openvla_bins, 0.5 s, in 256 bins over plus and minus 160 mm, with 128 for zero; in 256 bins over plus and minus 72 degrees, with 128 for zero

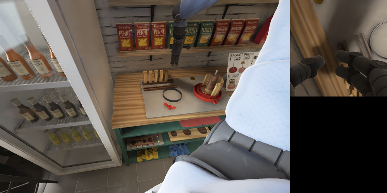R 230 -257 898, 10 55 83, -32 81 -50, 19, tips 0 -38 177, 15 4 174, -15 4 173. Base. Camera 639, 0 -73 -68

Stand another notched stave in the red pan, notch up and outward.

95 153 159 127 95 98 32 128 128 128 128 128 128 128 128 128 128 128 128
